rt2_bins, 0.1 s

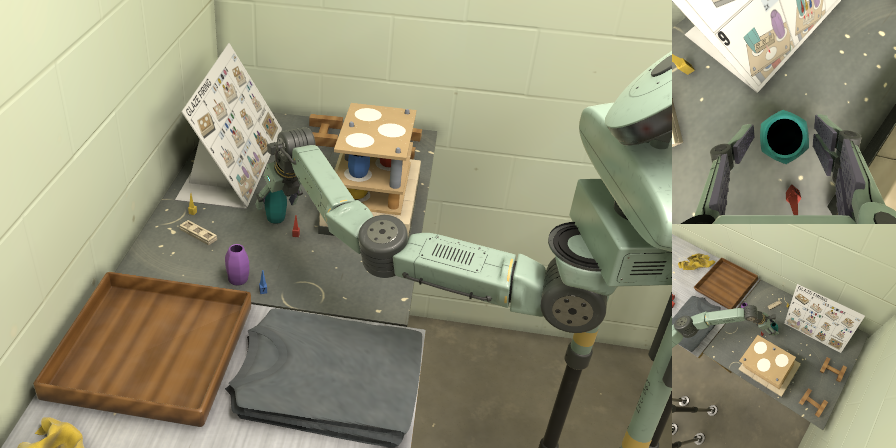R 750 -597 61, 19 -42 -89, -91 -43 1, 74. Base. Camera 758 1012 1158, -8 -80 -59, -100 8 3

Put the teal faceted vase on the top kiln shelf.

0 128 128 128 128 128 128 154 128 128 128
